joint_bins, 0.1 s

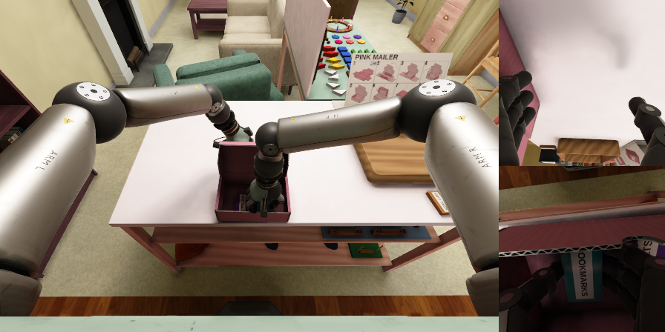R joints 89 15 -115 98 -65 -5 83, 477 -49 828, 2 0 -100, 3 100 0, 39, tips 0 -28 144, 23 29 146, 0 29 146, -23 29 146. L joints 89 9 -121 55 -38 32 -31, 665 -12 863, 0 -46 -89, 100 -2 1, 109, tips 0 64 145, 23 -63 147, 0 -63 147, -23 -63 147. Torso joints 763. Base. Head 0 52. Camera 132 0 1482, 62 0 -79, 0 -100 0

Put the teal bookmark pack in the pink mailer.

128 127 127 127 129 128 128 49 128 128 128 128 128 128 128 128 128 128 128 128 128 128 128 128 128 128 128 222 128 128 128 128 128 128 128 128 128 128 128 128 128 128 128 128 128 128
